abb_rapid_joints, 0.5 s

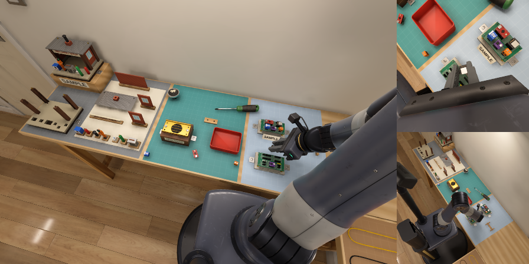R joints 26 30 121 48 40 47, 370 -35 77, 21 43 -88, 91 -41 2, 21. Torso joints 547. Base. Head 14 60. Camera 6 169 706, 49 12 -86, 24 -97 0
MoveAbsJ [26.4,30.0,120.8,47.7,39.9,47.4], vmax, fine, tool0;
g_MoveTo 20.7;
Set_torso [546.7];
Set_base [0.0,0.0,0.0];
Set_head [13.9,59.7];

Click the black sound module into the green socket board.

MoveAbsJ [33.9,36.8,112.9,34.9,54.3,30.9], vmax, fine, tool0;
g_MoveTo 0.2;
Set_base [0.1,-0.2,0.0];
